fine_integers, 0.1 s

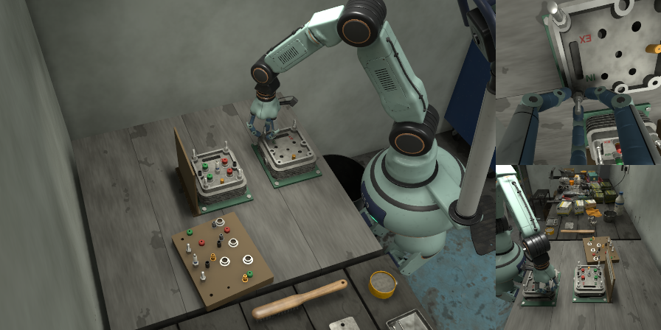R 298 -296 92, 0 0 -100, 64 76 0, 25, tips 0 -21 147, 18 10 147, -17 10 146. Base. Camera 791 885 1287, -24 -64 -73, -94 34 1
29752,-29560,9152,-10772,-29483,-50,2505,0,-2104,14664,1768,1027,14683,-1747,992,14634,0,0,0

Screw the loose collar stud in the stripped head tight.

29745,-29543,9160,-4270,-31091,-39,1906,0,-1604,14664,1268,727,14683,-1347,792,14634,10,-21,0
